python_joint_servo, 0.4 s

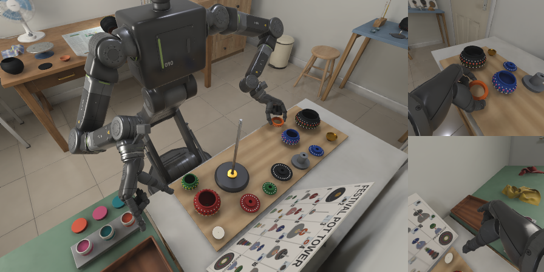R joints 9 36 -3 130 4 -85 102, 476 -338 994, 69 28 -67, 38 -93 0, 68, tips 15 -9 124, 15 103 125, 6 44 74, -10 40 66, -21 39 59. L joints 31 74 -83 130 -13 -79 170, 359 343 828, 62 -23 -75, -35 -94 0, 35, tips 15 -12 124, 15 -81 126, 6 -44 66, -9 -40 58, -21 -40 53. Torso joints 324. Base. Camera 741 -383 1515, -55 41 -73, 61 79 -1
right.servo_j([0.150, 0.626, -0.045, 2.275, 0.066, -1.489, 1.783])
right.gripper.move(0.068)
right.move_thumb(0.015, -0.009, 0.124)
right.move_index(0.015, 0.103, 0.125)
right.move_middle(0.006, 0.044, 0.074)
right.move_ring(-0.010, 0.040, 0.066)
right.move_little(-0.021, 0.039, 0.059)
left.servo_j([0.543, 1.285, -1.451, 2.260, -0.234, -1.372, 2.961])
left.gripper.move(0.035)
left.move_thumb(0.015, -0.012, 0.124)
left.move_index(0.015, -0.081, 0.126)
left.move_middle(0.006, -0.044, 0.066)
left.move_ring(-0.009, -0.040, 0.058)
left.move_little(-0.021, -0.040, 0.053)
torso.move(0.324)
base.move(0.000, 0.000, 0.000)

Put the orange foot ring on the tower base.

right.move_index(0.015, 0.102, 0.125)
right.move_ring(-0.010, 0.040, 0.067)
right.move_little(-0.022, 0.039, 0.059)
left.servo_j([0.667, 1.285, -1.351, 2.385, -0.060, -1.398, 2.747])
left.gripper.move(0.021)
left.move_thumb(0.016, -0.027, 0.122)
left.move_index(0.016, -0.066, 0.124)
left.move_middle(0.006, -0.044, 0.063)
left.move_ring(-0.010, -0.041, 0.057)
left.move_little(-0.021, -0.042, 0.051)
